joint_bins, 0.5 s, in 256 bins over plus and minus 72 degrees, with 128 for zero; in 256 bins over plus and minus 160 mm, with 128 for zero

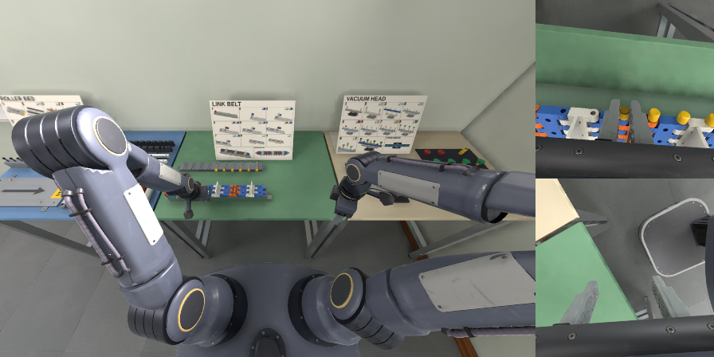R joints 25 5 30 127 -28 54 -46, 321 -233 191, 0 0 -100, -93 37 0, 67. L joints -7 33 -26 121 -11 5 -4, 446 280 63, 33 0 -94, -1 100 0, 12. Torso joints 585. Base. Head 0 53. Camera 46 0 740, 60 0 -80, 0 -100 0

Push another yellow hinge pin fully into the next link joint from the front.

128 128 128 128 128 128 128 154 128 127 128 129 128 127 128 60 128 128 128 128 128 128
